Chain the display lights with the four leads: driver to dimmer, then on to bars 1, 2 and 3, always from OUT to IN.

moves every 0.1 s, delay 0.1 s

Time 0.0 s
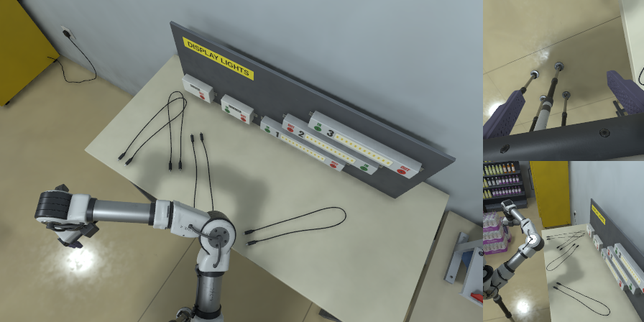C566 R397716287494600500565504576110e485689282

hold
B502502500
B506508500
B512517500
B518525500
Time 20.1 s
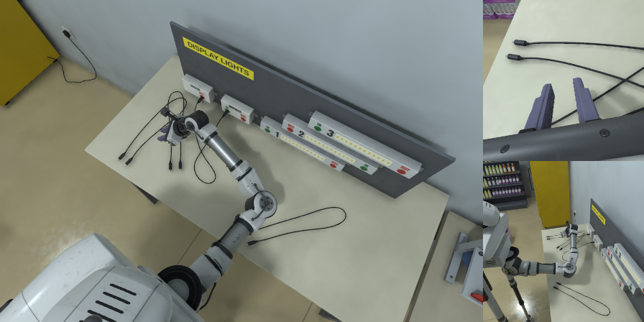C566 R416760388427568505507500600027e512748319

R470507483500466500500
R471507483500466499500
R472508484500466499500
R473509485500465499500
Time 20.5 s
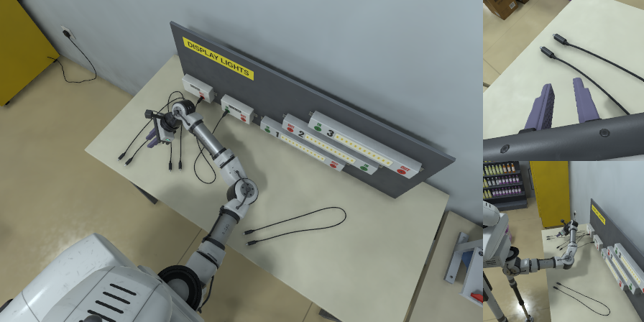C566 R405762381433568471460500592027e494745329

R474510485500466499500
R476509486500469500500
R481508489500475500500
R487506493501482500500
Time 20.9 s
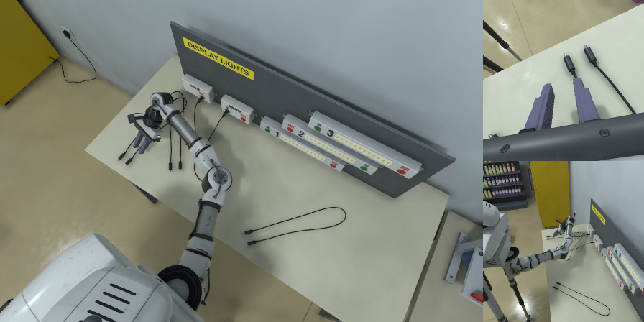C566 R395766375453568444424500565027e472741335

R494503496501490499500
R498501499
R500500500500500500500
hold
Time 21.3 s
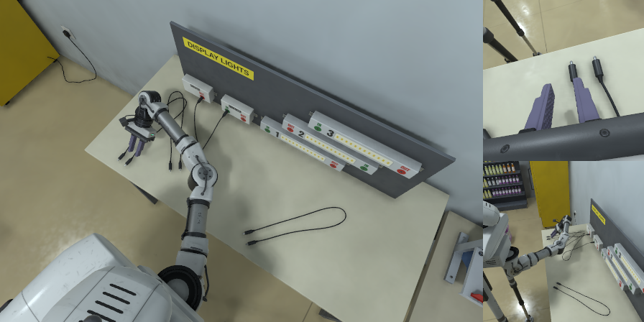C566 R392767373461569439416500554027e467740336

hold
R493506497500501500500
R486512494500502500500
R483516491500502500500
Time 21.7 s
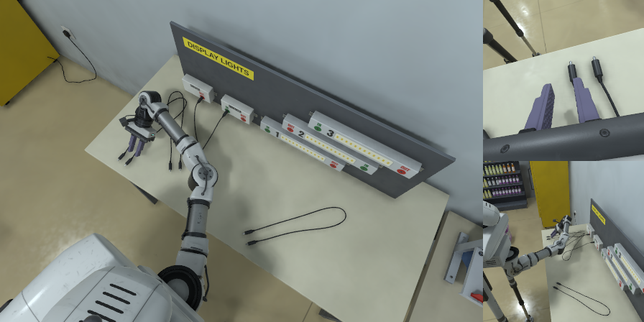C566 R391769372460569439417500555027e467742336

R485515492500502500500
R489514493
R492512494
R496508496
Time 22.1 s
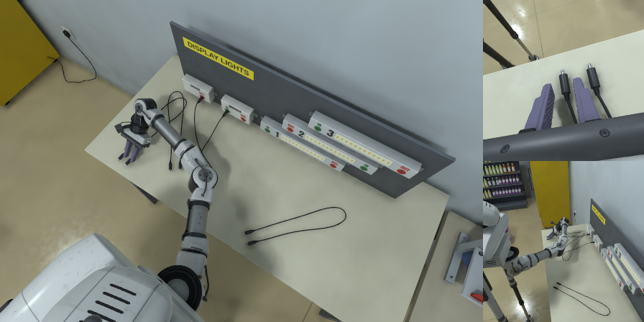C566 R385775369459569440418500557027e467746335

hold
hold
R500500500500500500473
hold
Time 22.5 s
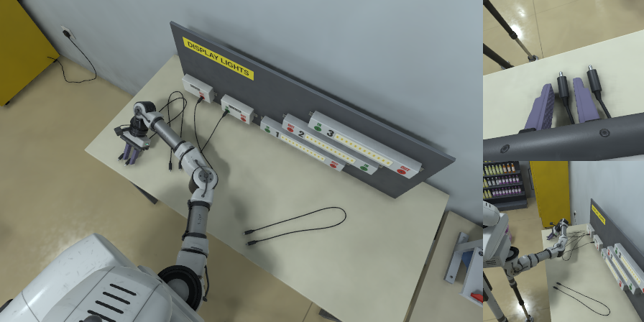C566 R384776368459569440418500557027e467746335

hold
hold
hold
hold
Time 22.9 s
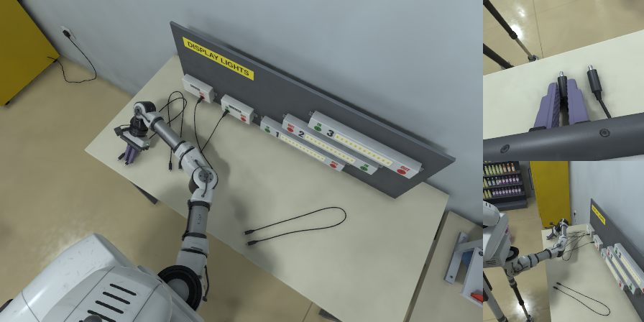C566 R384776368459569440418500557012e467746335

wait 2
R502487501500502500500
R505474502500506500500
R514469505500515500500
R523475507500524501500
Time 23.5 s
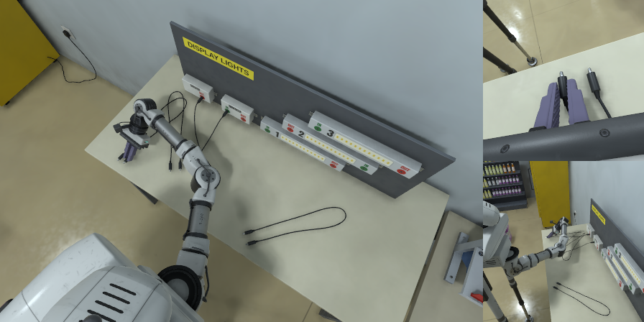C566 R387768369454569445424500564012e473744335

R530483509500530501500
R532490509500532501500
R534495510499533500500
R536497511499534500500e553514470
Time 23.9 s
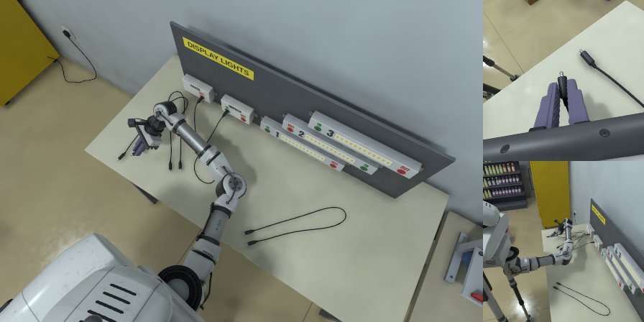C566 R399763373434569470458500591012e498748327

R537498512500535500500
R537499512500535500500
R538500512500535500500
R539500512500535500500
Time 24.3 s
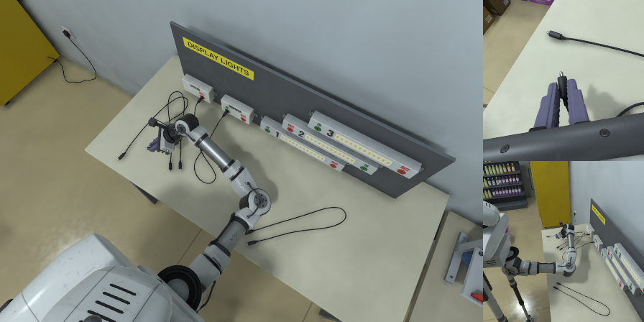C566 R414763378427568505506500600012e517751314

R541500512500536500500
R542499511500536500500
R542499511499536500500e526492471
R542500511499535499500e520493476
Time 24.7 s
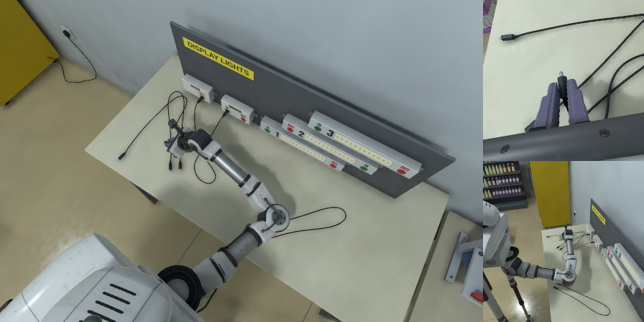C566 R431763383438568539554500584012e530749301

R543500510500535499500
R544500509500536500500
R544500509500536500500
R545500509500536500500
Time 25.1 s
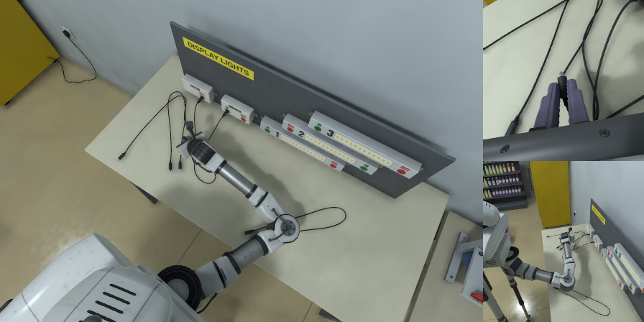C566 R448763388464568563587500549012e536747294

R545500508500535500500
R545500507499534500500
R544501508499533499500
R544501509500533499500
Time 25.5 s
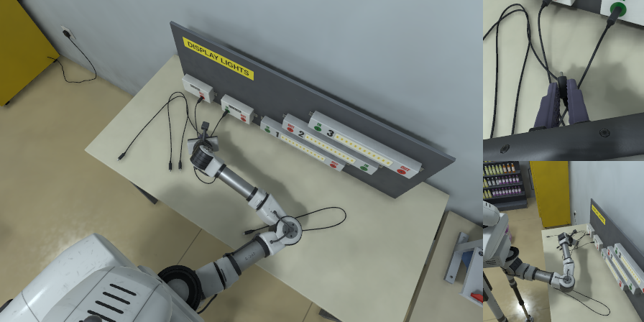C566 R466763391497569572600500503012e536745294

R544502509500531499500
R545502510500530500500
R545503513500527500500
R543504516500523500500
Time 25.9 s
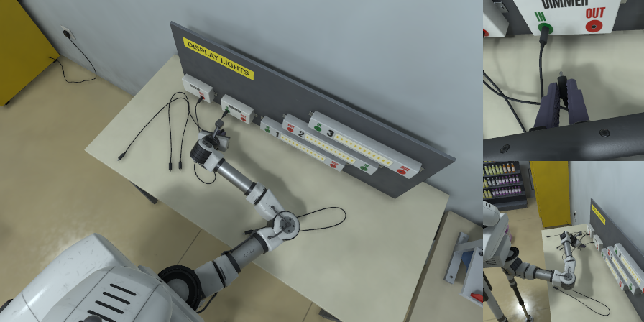C566 R484764396527569568593501462012e534744297

R536505517500515499500
R527504516500509499500
R515503510500504500500
hold
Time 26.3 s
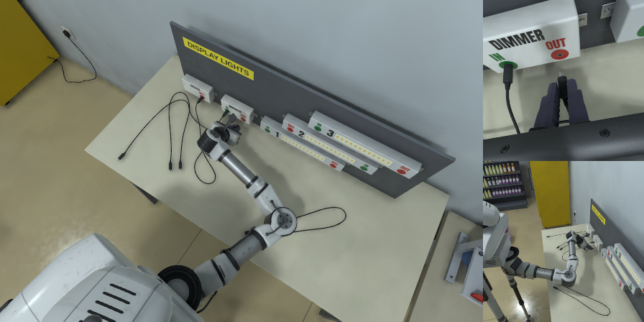C566 R496765403538569562586500448012e533743300

R500500500
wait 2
R502499504
R505498509500501500500
R506498510
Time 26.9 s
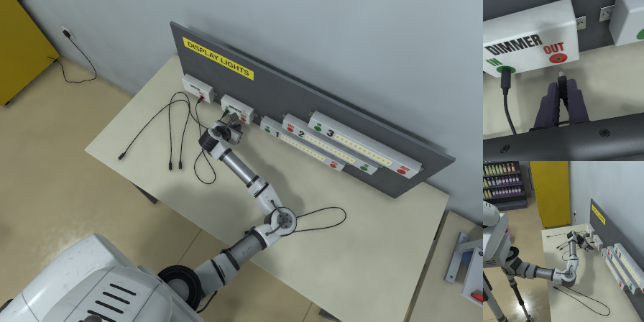C566 R497765404537569562586500448012e532743300

R505499509
R504500507
R504500507
R505500506
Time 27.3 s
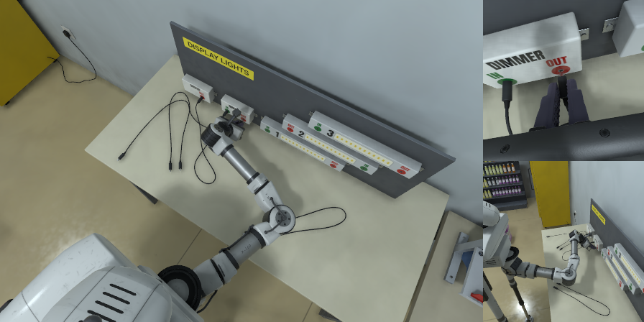C566 R498765407538569562585500448012e531742302

R505500507
R506501509
R507501510
hold
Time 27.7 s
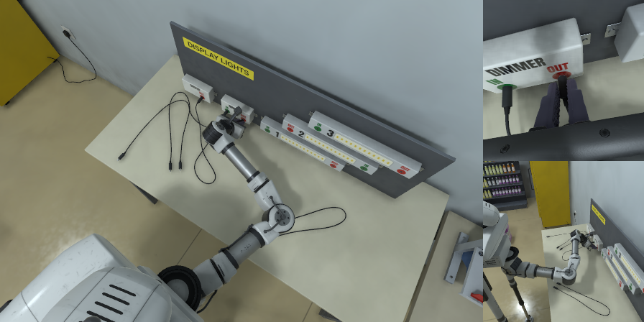C566 R499765409538570561585500447012e531742302

R505500507501500499500
hold
hold
R502500503501500500515
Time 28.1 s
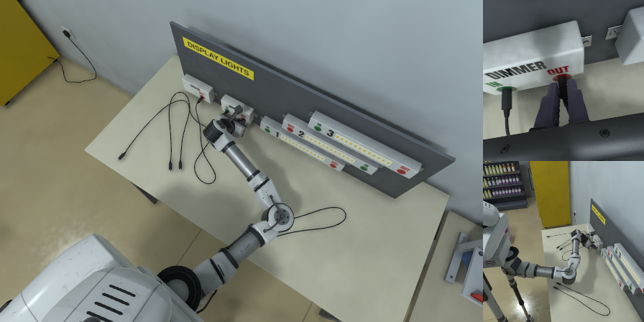C566 R500765409538570560585499448012e531742303

R500500501500500500500
R500500500
hold
hold
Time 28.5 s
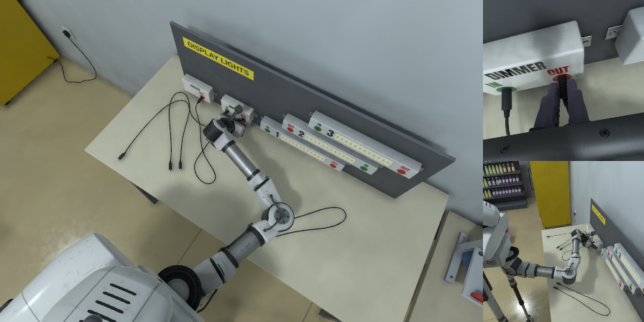C566 R500764409538571560585499447018e531742303

R500500500
hold
hold
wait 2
R494490491
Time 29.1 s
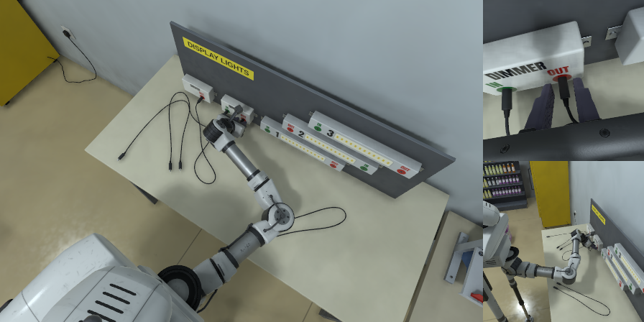C566 R500764409538570560585499447027e531742303

R486481483500498500500
R472477480500489501500
R462481483500480501500
R455487488500473500500
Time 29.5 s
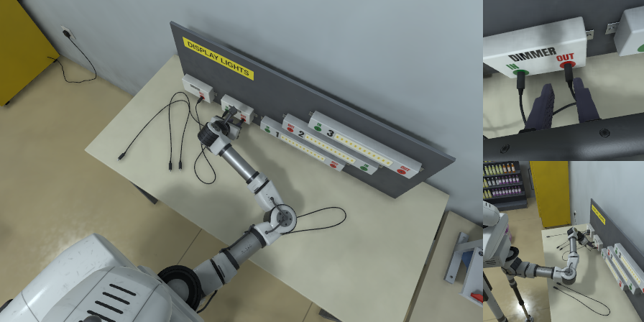C566 R490757402529571565592500460027e533739300

R451493492501469500500
R450498495501466501500
R450501497500464501500
R450501497500463501500
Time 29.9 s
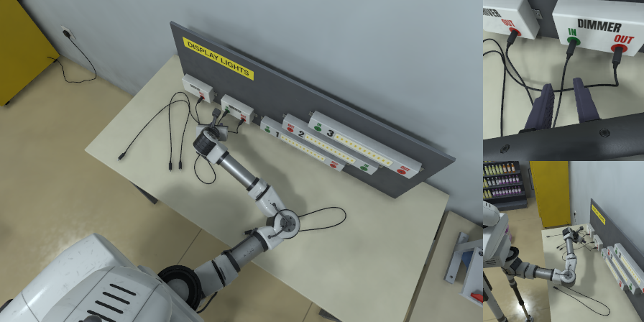C566 R470755399497570571600500504027e535741297

R450502497501463501500
R450503497501463501500
R450503496501463501500
R450503495500463501500
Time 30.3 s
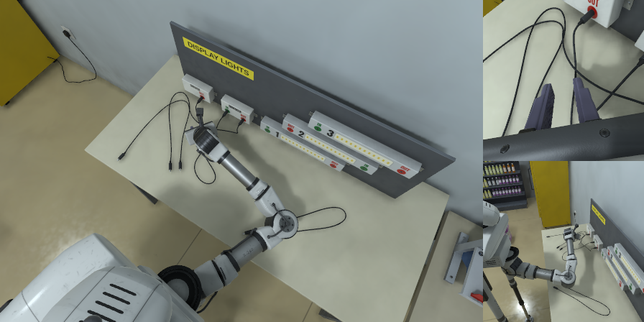C566 R450756397462569561585500553027e533744299

R451503493500464501500
R451503493501463501500
R452503492501463501500e473510528
R453504492501463501500e467511531
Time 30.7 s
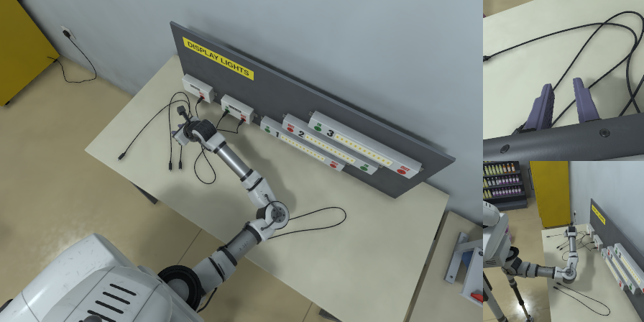C566 R430757393436569534548500588027e524747309

R454506491500463500500
R455506491500463500500
R455506491500464501500
R456507491501464501500
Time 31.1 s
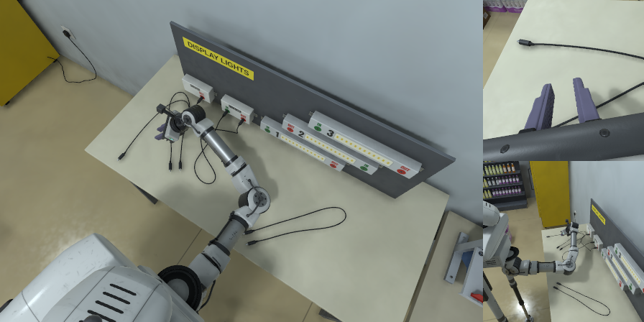C566 R412759389427568498498501600027e507748322

R458508491501463501500
R459508491500463501500
R460509491500464500500
R462510492500466500500
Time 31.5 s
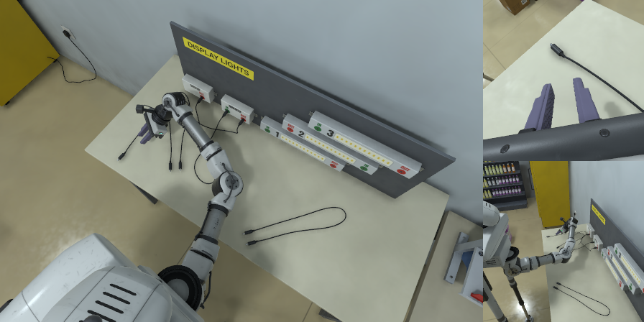C566 R395763385436567462449500586027e481743334

R465510493500468500500
R472508495500473500500
R479507497500480500500
R489504498500489500500
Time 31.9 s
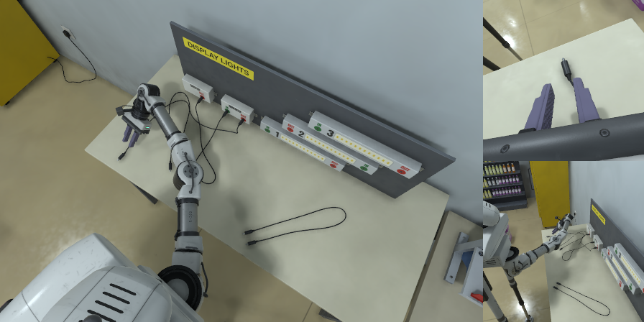C566 R383766383455567441420500560027e448734336

R495502499
R501501501501499500500
hold
R500500501
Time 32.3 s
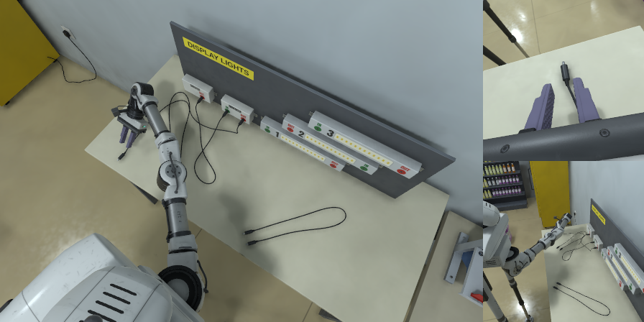C566 R382766382457567439418500557027e443732335

hold
hold
R495507494
R490513487500500499500
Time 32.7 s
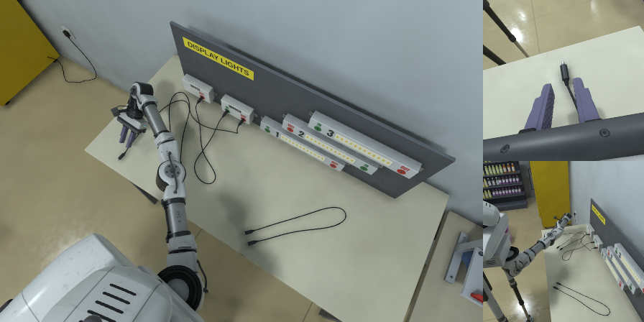C566 R381767382458567439418500557027e444733335

R487518484
R487517485
R490516488
R493514491
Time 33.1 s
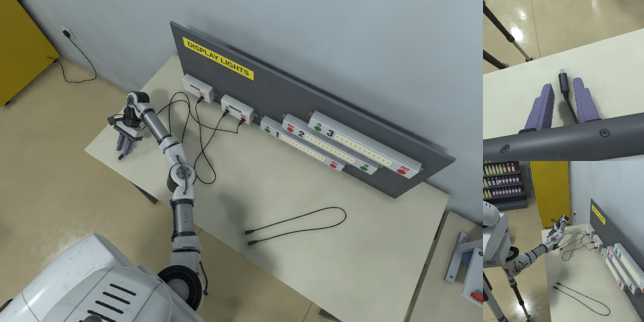C566 R377774375458567439418501557027e451741336

R497508496
hold
hold
R500500500500500500473
hold
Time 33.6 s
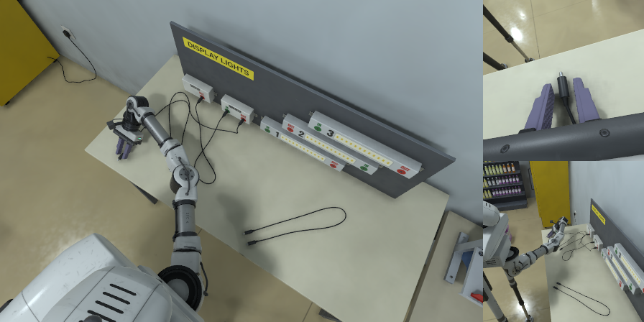C566 R376776374458567439418500557027e452742336

hold
hold
hold
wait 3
R502486500500502500500
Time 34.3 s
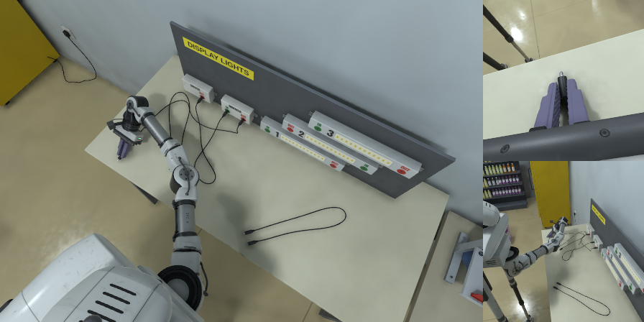C566 R376776374458567439418500557011e452742336

R505474500500505500500
R518468501500514500500
R530473502500523501500
R542481502500530501500
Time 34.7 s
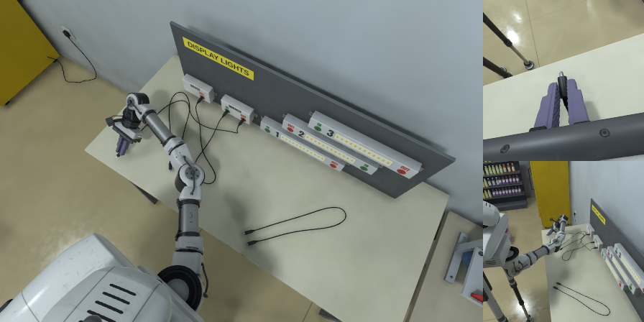C566 R380767375451568445426501567011e468743336

R545488501500533501500
R548494501499534501500
R549496502499535501500
R550497502500535500500
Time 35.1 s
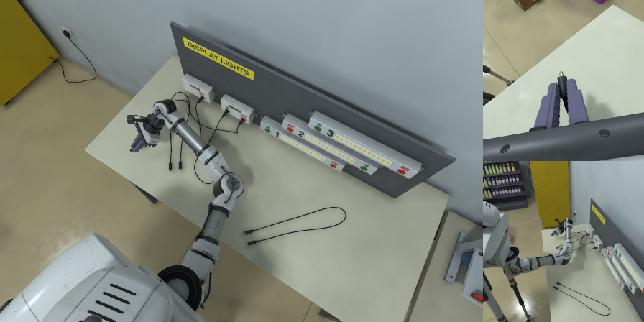C566 R399762376431567473464500593011e501751325

R551498502500535500500e557515457
R552498502500535500500e551512455
R553498503499535500500e545509454
R554498503499535500500
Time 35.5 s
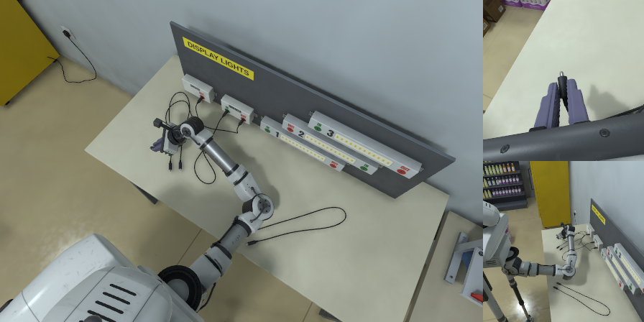C566 R420761377426567510513500599011e523756307

R554498502499536500500
R555498502500536499500
R556498501500535499500
R557498501500535500500
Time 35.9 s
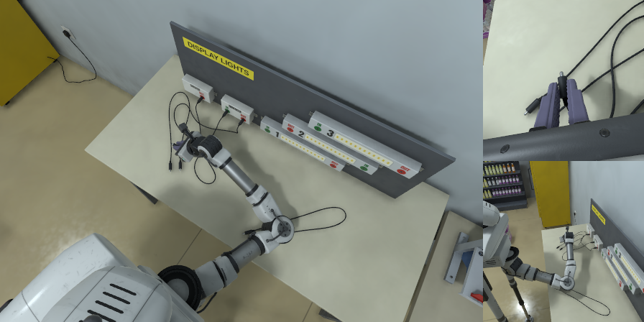C566 R439761378437567540554500584011e533755294

R558499500500536500500e516500466
R558499500499536500500
R558499499499536500500
R558498499500536499500
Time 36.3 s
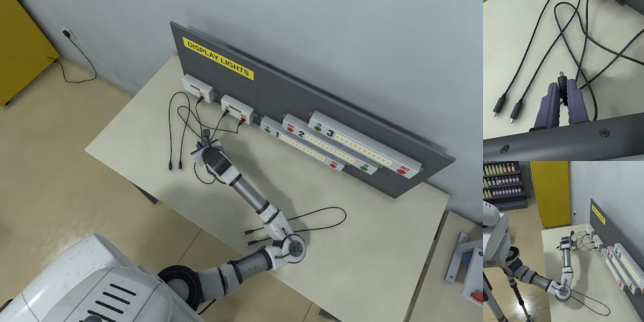C566 R465760379468567567590501543011e542755277

R558498498500536499500
R558499498500535500500
R558500499499533500500
R558501501499532499500
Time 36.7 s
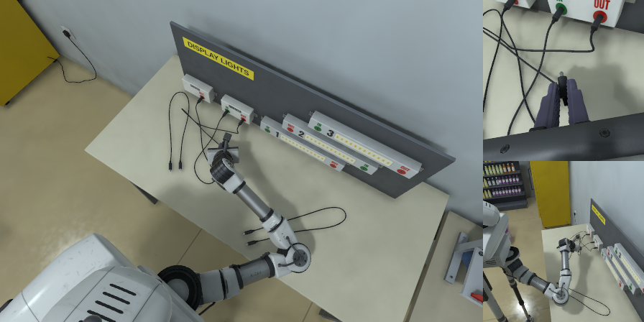C566 R489760379503567574600501495011e544753273

R557501504499530499500
R552503509500526500500
R547504513500521500500
R537505515500514499500
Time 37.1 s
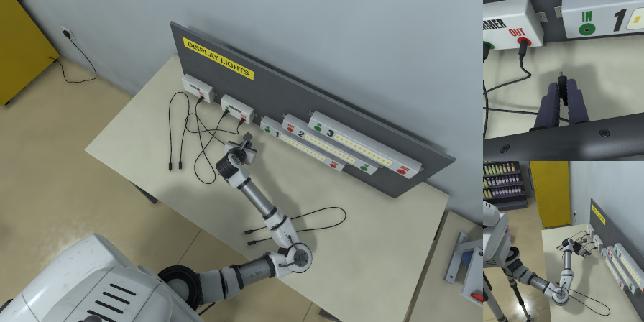C566 R508760381529567568592500461011e544751274

R527504515500508499500
R515503510
hold
hold
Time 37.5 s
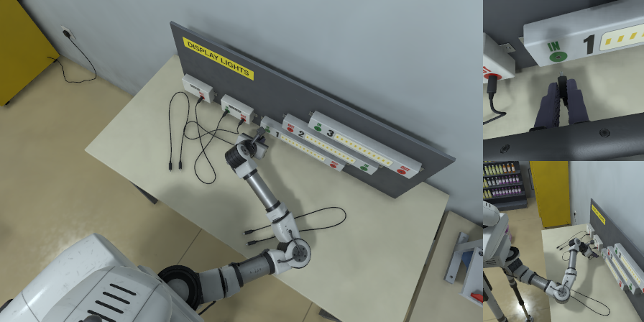C566 R520761387538567563586500448011e543751277

hold
hold
R502499504
R505498509500501500500
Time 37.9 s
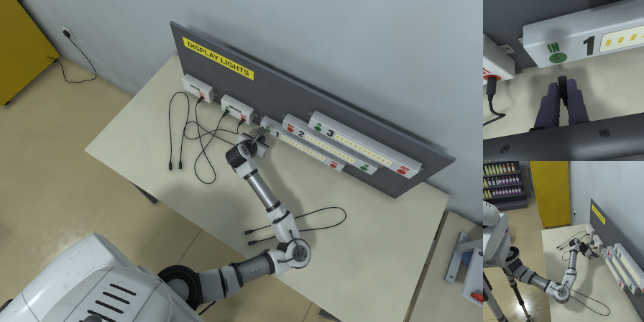C566 R521761388538567563586500448011e543751277

R506499511
R505500509
R504500507
R504499506
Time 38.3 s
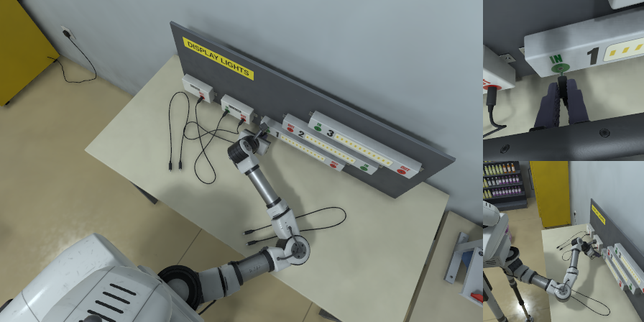C566 R523761391539567563585500447011e543750280

R504499507
R505499507
R507500509
R507501510501500500500
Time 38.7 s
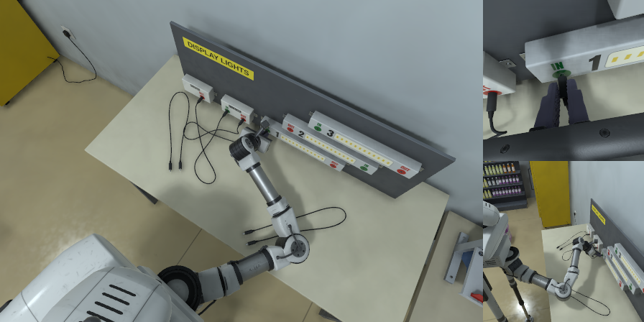C566 R523761393539568562585500448011e542749281

R507501510
R505501507
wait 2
R502500503501500500516
R501500500500500500500
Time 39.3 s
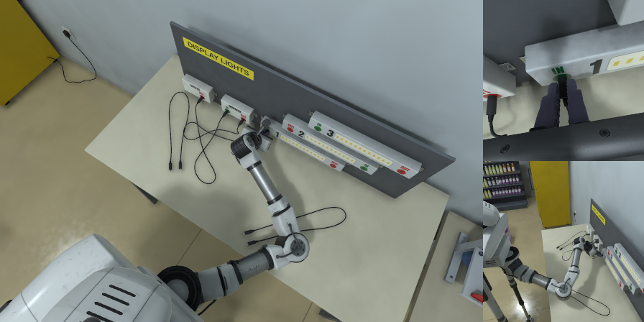C566 R524761394538569562585500448011e542749281

R500500500
hold
hold
hold
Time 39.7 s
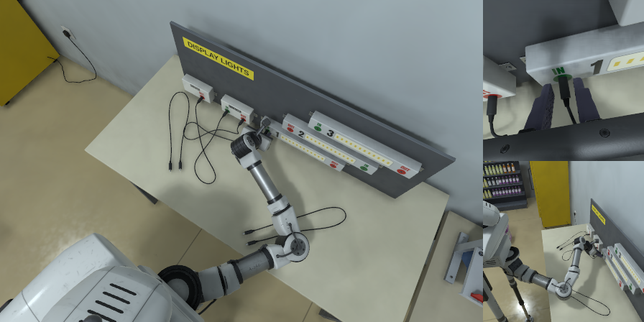C566 R524761394538569562585500448027e542749281

hold
hold
R500500499
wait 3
R495490492
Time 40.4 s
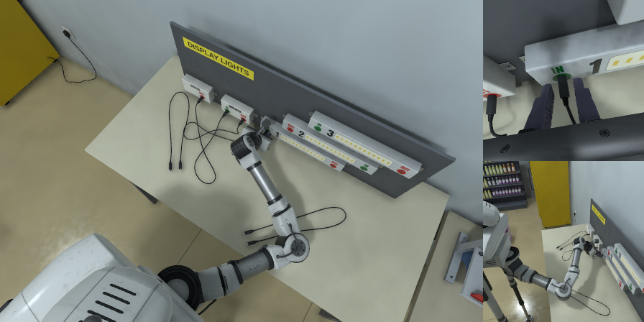C566 R524761394538569562585500448027e542749281

R490482482500498500500
R486478470500490501500
R486483463499481501500
R489490461499474501500
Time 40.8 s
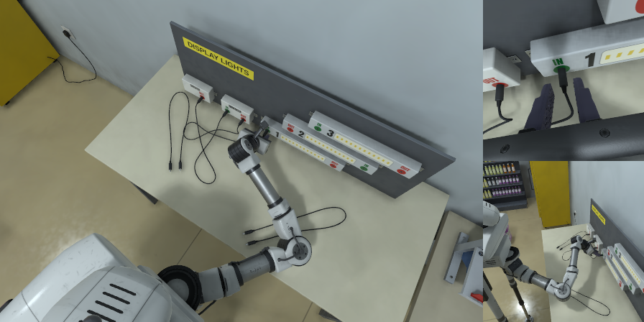C566 R520754385532569565589500455027e546748272

R491496462499470501500
R492501463499467501500
R493503463499466501500
R495504462499465501500e495521456
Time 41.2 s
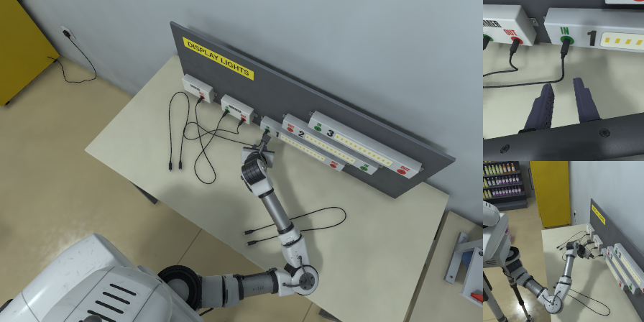C566 R517753369503570571600500495027e548754251

R495505461499464500500
R495506461499463500500
R495507460499463500500
R497507460499463500500
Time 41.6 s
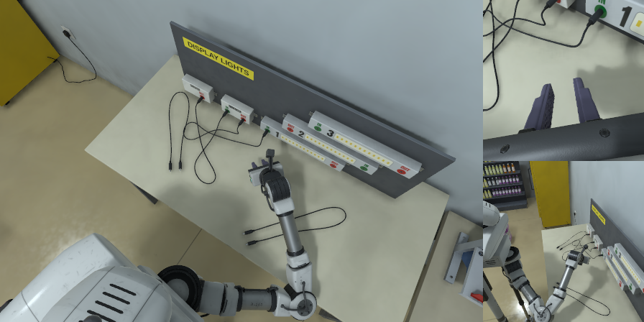C566 R515755354470571563590500543027e545760239

R497507459499463500500e495511493
R497508458499464500500
R497509457499464500500
R499509457499463499500
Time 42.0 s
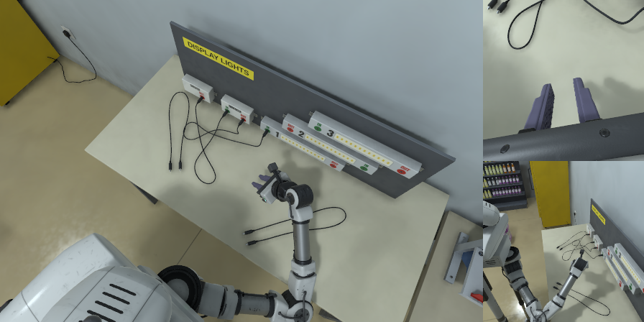C566 R515758337444572541559499581027e544764236

R500510457499463499500e505485494
R500511457499463499500e509469487
R502511456499464499500e510460483
R502511457500465499500e509457486
